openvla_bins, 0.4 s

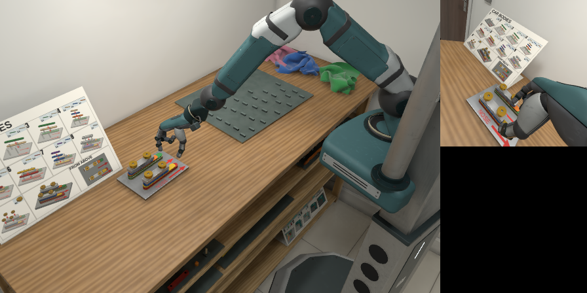R -159 13 1233, -14 87 47, -91 -30 28, 32, tips 15 14 124, 15 80 125, 6 43 74. Base. Camera 924, 3 -77 -64

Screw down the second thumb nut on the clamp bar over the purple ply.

156 109 109 163 101 91 85 128 128 128 128 128 128 128 128 128 128 128 128
